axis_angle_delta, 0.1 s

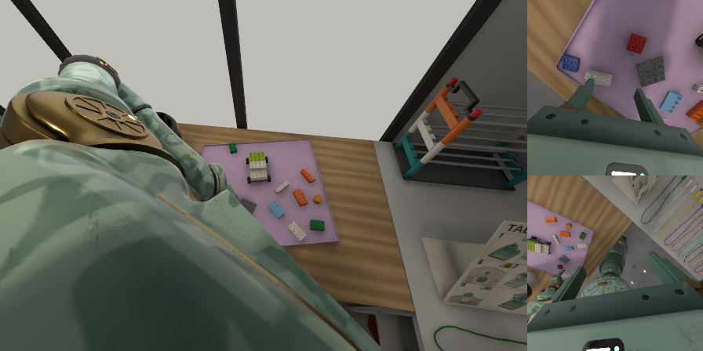R 391 -130 521, 0 0 -100, 0 -100 0, 110. L 156 314 99, 0 1 -100, 99 -15 0, 71. Base. Head 47 56. Camera 88 52 685, 38 41 -83, 73 -68 0

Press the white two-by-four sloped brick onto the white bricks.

right position: 0.0 0.0 0.0
left position: -0.3 -0.1 0.0
base: 0.0 0.0 0.0
head: 0.1 0.0
